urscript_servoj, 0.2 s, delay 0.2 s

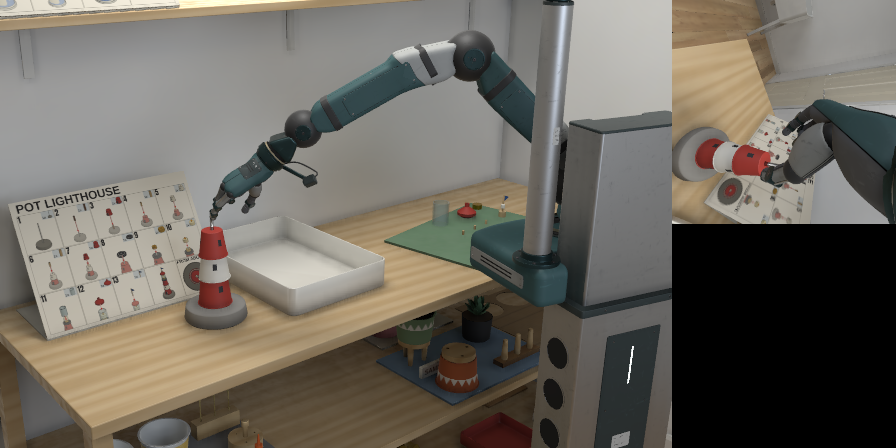R joints -67 36 84 11 -48, 345 649 264, 55 14 -83, -24 97 1, 41, tips 15 9 125, 15 85 126, 7 43 74. Torso joints 610. Base. Camera -1275 1140 833, 86 -39 -33, -41 -91 0
servoj([-1.1778, 0.6227, 1.4685, 0.1939, -0.8414])
rq_move(147)
set_thumb([0.015, 0.009, 0.125])
set_index([0.015, 0.085, 0.126])
set_middle([0.007, 0.043, 0.074])
set_torso([0.610])
set_base([0.000, 0.000, 0.0000])

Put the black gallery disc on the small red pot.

servoj([-1.1126, 0.4177, 1.7998, 0.0716, -0.8372])
rq_move(135)
set_thumb([0.015, 0.005, 0.125])
set_index([0.015, 0.088, 0.126])
set_middle([0.007, 0.043, 0.073])
set_base([0.000, 0.000, -0.0005])
